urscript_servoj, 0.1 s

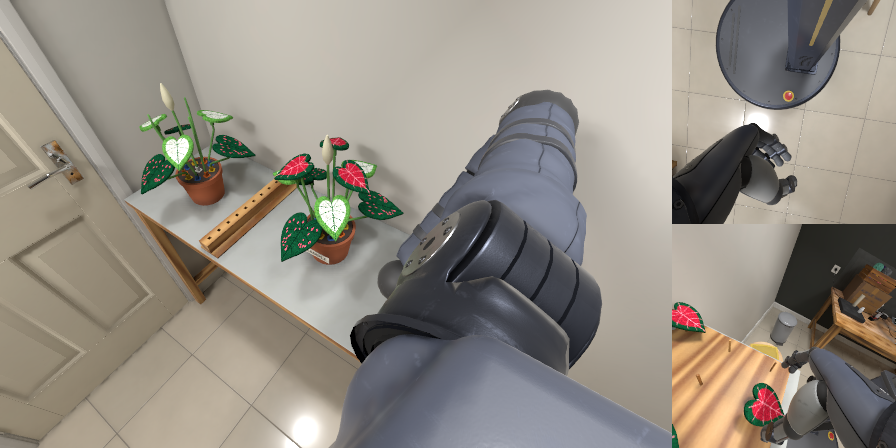R joints 23 86 -93 126 60 -71 -122, 67 -423 961, 2 -22 -98, -100 4 -3, 86, tips 15 -4 124, 24 97 125, 6 97 125, -10 40 66, -21 39 60. L joints -6 9 -97 12 38 -13 16, -96 308 594, -61 52 -59, -40 44 80, 21, tips 15 -29 124, 21 -64 125, 4 -65 125, -12 -65 122, -28 -67 109. Torso joints 927. Base. Head -56 49. Camera 93 -65 1636, 37 -55 -75, -83 -56 0
servoj([0.4002, 1.5045, -1.6299, 2.1997, 1.0508, -1.2312, -2.1361]) # right
rq_move(27) # right
set_thumb([0.015, -0.004, 0.124]) # right
set_index([0.024, 0.097, 0.125]) # right
set_middle([0.006, 0.097, 0.125]) # right
set_ring([-0.010, 0.040, 0.066]) # right
set_little([-0.021, 0.039, 0.060]) # right
servoj([-0.1106, 0.1584, -1.6931, 0.2038, 0.6591, -0.2289, 0.2867]) # left
rq_move(200) # left
set_thumb([0.015, -0.029, 0.124]) # left
set_index([0.021, -0.064, 0.125]) # left
set_middle([0.004, -0.065, 0.125]) # left
set_ring([-0.012, -0.065, 0.122]) # left
set_little([-0.028, -0.067, 0.109]) # left
set_torso([0.927])
set_base([0.000, 0.000, 0.0000])
set_head([-0.9775, 0.8489])

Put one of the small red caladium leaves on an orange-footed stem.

servoj([0.3652, 1.4859, -1.6530, 2.1431, 1.0181, -1.1767, -2.1482]) # right
rq_move(28) # right
set_thumb([0.015, -0.003, 0.124]) # right
set_little([-0.021, 0.039, 0.059]) # right
servoj([-0.1095, 0.1605, -1.6930, 0.2083, 0.6595, -0.2315, 0.2863]) # left
rq_move(199) # left
set_thumb([0.015, -0.029, 0.125]) # left
set_middle([0.004, -0.065, 0.126]) # left
set_base([0.000, 0.000, 0.0001])
